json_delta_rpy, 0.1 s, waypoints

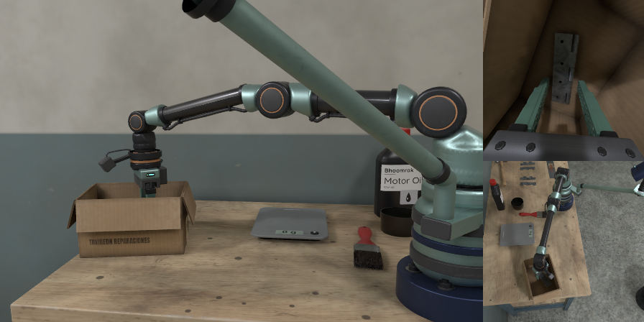R 530 275 35, 0 0 -100, 98 -21 0, 47. Camera -316 644 340, 79 -58 -17, -59 -81 -1

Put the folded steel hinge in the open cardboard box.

{"arm": {"position": {"x": 0.0, "y": 0.0, "z": 80.0}, "rotation": {"roll": 0.1, "pitch": -0.3, "yaw": 0.0}}}
